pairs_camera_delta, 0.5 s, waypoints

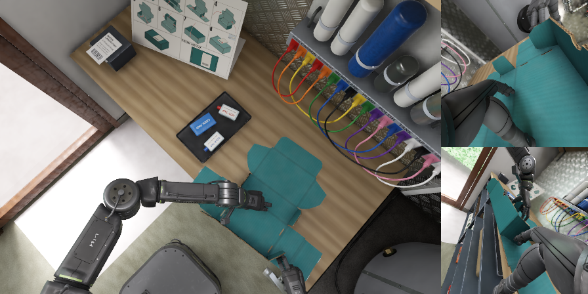R 209 416 975, -5 0 100, -20 -98 -1, 81, tips 13 -10 103, 20 88 105, 6 88 106, -8 34 56, -18 33 50. L 113 206 1026, 1 21 98, -99 -14 4, 81, tips 14 8 103, 20 -90 104, 4 -95 104, -8 -34 55, -18 -33 51. Base. Camera 1059, 0 -22 -98

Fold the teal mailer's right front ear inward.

R: position x=-50 y=-36 z=-8 rotation rx=-1.4 ry=+4.1 rz=+16.7 thumb thumb_x=+0 thumb_y=+0 thumb_z=+0 index index_x=+0 index_y=+3 index_z=-1 middle middle_x=+0 middle_y=+2 middle_z=-1 ring ring_x=+1 ring_y=+0 ring_z=+0 little little_x=+0 little_y=+0 little_z=+0 | L: position x=-2 y=+2 z=+9 rotation rx=-0.2 ry=-0.6 rz=+0.3 grip=-8 thumb thumb_x=+0 thumb_y=-2 thumb_z=+0 index index_x=+0 index_y=+0 index_z=+0 middle middle_x=+2 middle_y=+11 middle_z=+3 ring ring_x=+0 ring_y=+0 ring_z=+0 little little_x=+0 little_y=+0 little_z=+0 | base forward=+0 left=+0 turn_left=+0.0
